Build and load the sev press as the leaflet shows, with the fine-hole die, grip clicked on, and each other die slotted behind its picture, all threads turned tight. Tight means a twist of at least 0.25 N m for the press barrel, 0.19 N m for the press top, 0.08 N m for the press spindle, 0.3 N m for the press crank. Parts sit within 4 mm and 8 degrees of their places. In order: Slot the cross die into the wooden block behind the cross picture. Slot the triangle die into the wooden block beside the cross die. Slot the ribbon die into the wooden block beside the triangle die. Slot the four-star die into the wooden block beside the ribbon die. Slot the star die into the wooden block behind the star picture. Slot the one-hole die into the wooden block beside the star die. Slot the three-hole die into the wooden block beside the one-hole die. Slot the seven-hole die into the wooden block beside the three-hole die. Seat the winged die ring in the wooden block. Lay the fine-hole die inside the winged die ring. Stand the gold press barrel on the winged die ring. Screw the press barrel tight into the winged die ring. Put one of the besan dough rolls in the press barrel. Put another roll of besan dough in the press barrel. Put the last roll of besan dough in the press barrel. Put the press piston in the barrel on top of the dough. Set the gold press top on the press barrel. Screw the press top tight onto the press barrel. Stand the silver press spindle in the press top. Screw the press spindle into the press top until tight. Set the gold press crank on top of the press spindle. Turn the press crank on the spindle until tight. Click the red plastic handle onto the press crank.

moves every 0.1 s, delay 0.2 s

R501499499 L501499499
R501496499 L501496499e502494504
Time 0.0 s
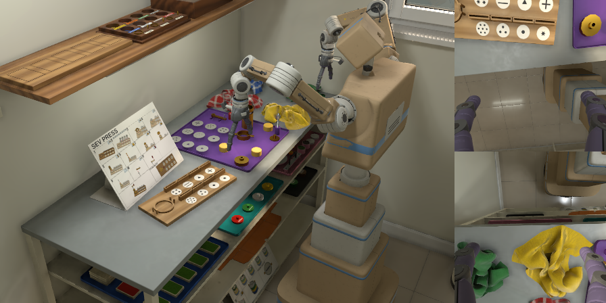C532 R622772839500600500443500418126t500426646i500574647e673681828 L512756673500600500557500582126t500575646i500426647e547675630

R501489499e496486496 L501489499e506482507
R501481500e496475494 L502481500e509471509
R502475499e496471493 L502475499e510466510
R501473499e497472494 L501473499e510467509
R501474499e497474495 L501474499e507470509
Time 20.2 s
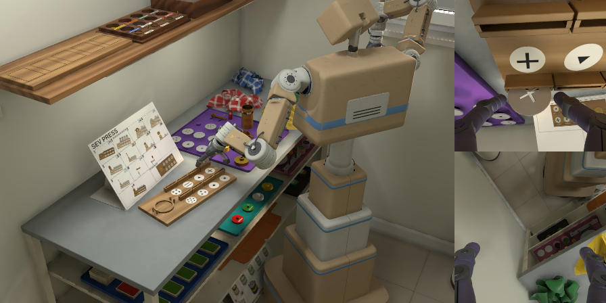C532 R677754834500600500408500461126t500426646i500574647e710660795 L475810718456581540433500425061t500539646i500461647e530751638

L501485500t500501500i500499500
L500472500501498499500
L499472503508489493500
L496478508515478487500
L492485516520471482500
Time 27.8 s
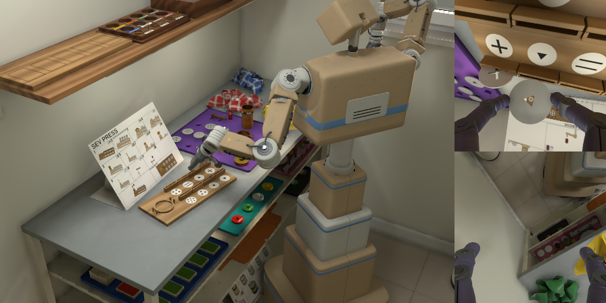C532 R676754834500600500408500461126t500426646i500574647e710660795 L466804704464577553442526423051t500534646i500466646e535748634

hold
L499500500
L496503501
L496503502
L497502502
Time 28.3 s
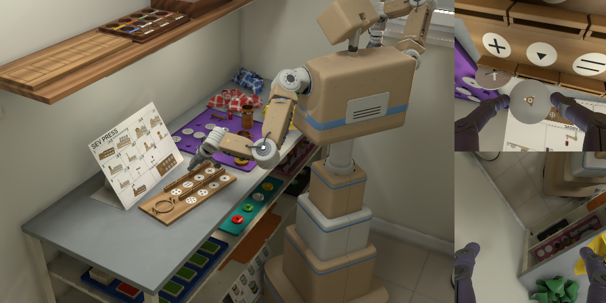C532 R677754834500600500408500461126t500426646i500574647e710660795 L465805704464577553442526423051t500534646i500466646e534749635

L499500501
hold
hold
L500499500500501500500
L499500501
L498501502
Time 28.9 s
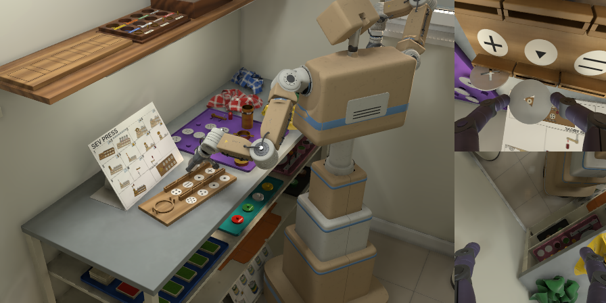C532 R677754834500600500408500461126t500426646i500574647e710660795 L464806705464577554442526423051t500534646i500466646e533749636

L498501502
L500501500502500502500
L503501498503500505500
L505502497505500507500
L505501496507501509500
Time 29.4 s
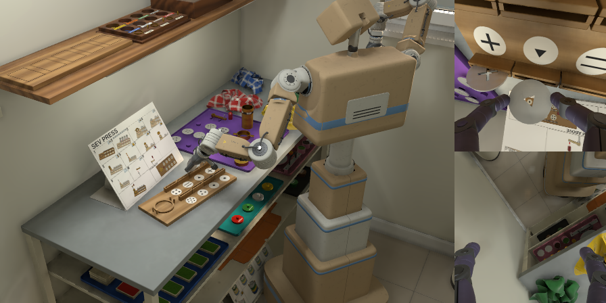C532 R676754834500600500408500461126t500426646i500574647e710660795 L463807705462574555440526424051t500534646i500466646e535751636

L504501496508501510500
L503501496507500509500
L503501497506500507500
L502501498504500504500
hold
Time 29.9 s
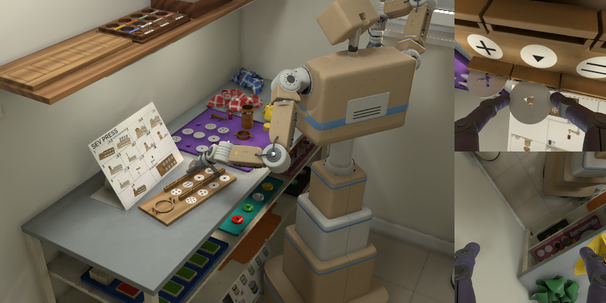C532 R677754834500600500408500461126t500426646i500574647e710660795 L464808704453562563436526428051t500534646i500466646e547756637

hold
hold
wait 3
L500499499
hold
hold
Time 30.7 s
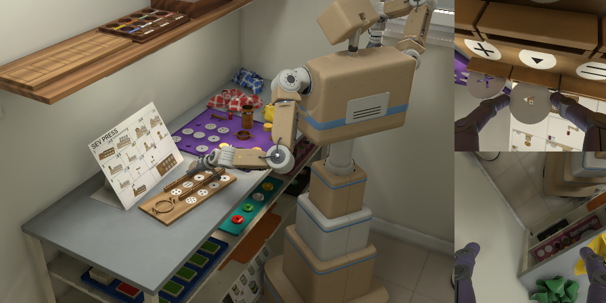C532 R677754834500600500408500461126t500426646i500574647e710660795 L465808704452559565435526428051t500534646i500466646e548757638

hold
Lt500496500i500507499
Lt500499500i500501500
Lt500502500i500498500
Lt500504500i500496500
hold
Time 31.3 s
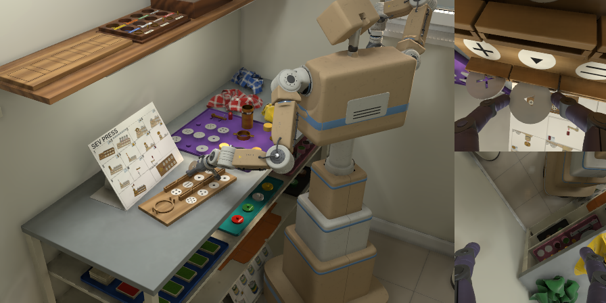C532 R677754834500600500408500461126t500426646i500574647e710660795 L464808704452559565435526428054t500535646i500465647e548757638

Li500497500
hold
hold
Lt500502500
hold
Lt500502499
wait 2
L501484500t500502500i500499500
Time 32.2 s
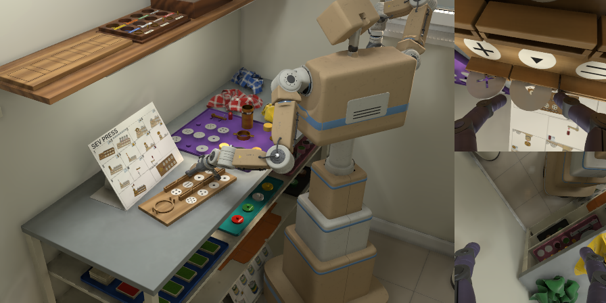C532 R677754834500600500408500461126t500426646i500574647e710660795 L464808704452559565435526428062t500539645i500461647e548757638

L500471502502498499500t500500501
L497471514510490490500t500500501
L494478531519481480500
L492488546522478475500
L492494557522477474500
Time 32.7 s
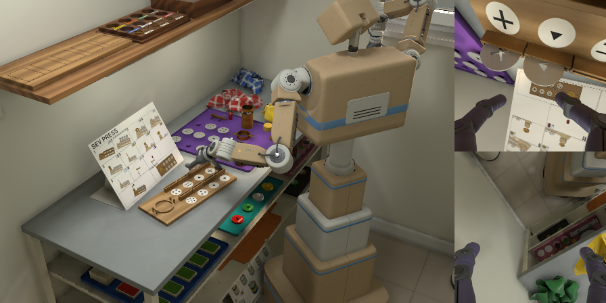C532 R677754834500600500408500461126t500426646i500574647e710660795 L463797713451557566457550425063t500540646i500461646e545757639

L494496563522476472500e479529545
L498496562520476470500e479526549
L500496563520475468500e478522554
L501496561519475467500e479517557
L500497562518473466500e480512564
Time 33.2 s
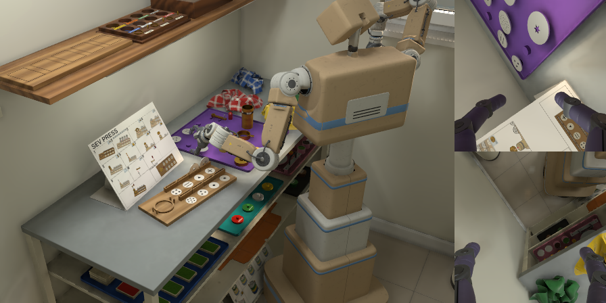C532 R677754834500600500408500461126t500426646i500574647e710660795 L460796747453558566527581448063t500540646i500460646e534771663

L497499562516472466500e483506570
L493501562515472466500e486500574
L490503561513472466500
L488507559511470466500
L486511554510469467500
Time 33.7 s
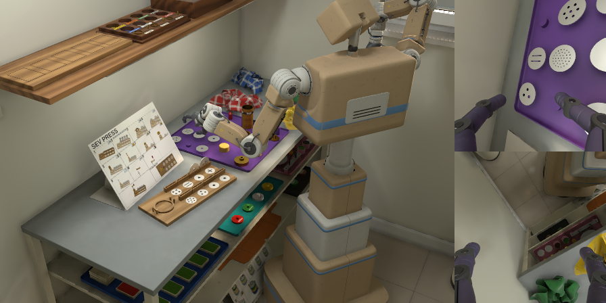C532 R677755834500600500408500461126t500426646i500574647e710660795 L458798778460568561583556493063t500540646i500460646e526773700

L486514543508469468500
L489515531506471471500
L493516516503478480500
L497517505502486488500
L499511498501493495500
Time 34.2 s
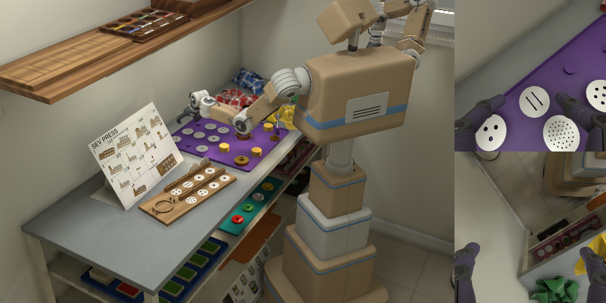C532 R677755834500600500408500461126t500426646i500574647e711660795 L452807800472581552589502545063t500540646i500460646e519761724

hold
hold
hold
L500505499
L500511498
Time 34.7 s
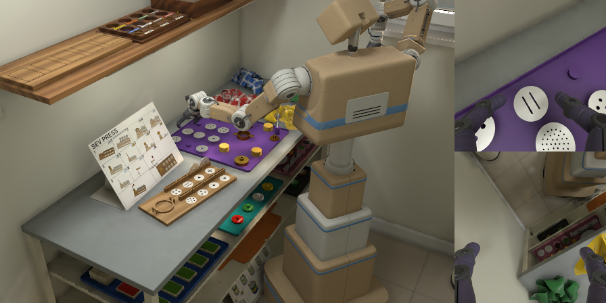C532 R677754834500600500408500461126t500426646i500574647e711660795 L452809800472581552588500548063t500540646i500460646e519760725

L500515498500500501500
L501516498
L501513498
L501510499
L501505499
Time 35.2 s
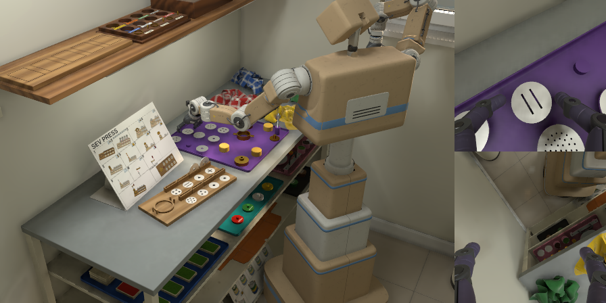C532 R677754834500600500408500461126t500426646i500574647e711660795 L451817799471581551588500548063t500540646i500460646e519760724

hold
hold
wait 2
Lt500495500i500505500
L502498499
Lt500495500i500505500
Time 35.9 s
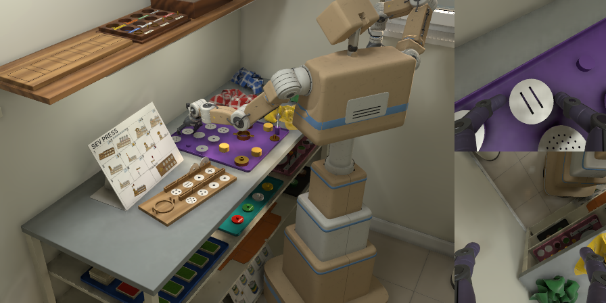C532 R677754834500600500408500461126t500426646i500574647e711660795 L452819799471581551588501548059t500538646i500463647e518760724

L501498499t500495500i500505500
Lt500499500i500501500
Lt500497499i500506499
Lt500494499i500511498
Lt500491498i500514497
hold
Lt500490498i500514497
Li500514498
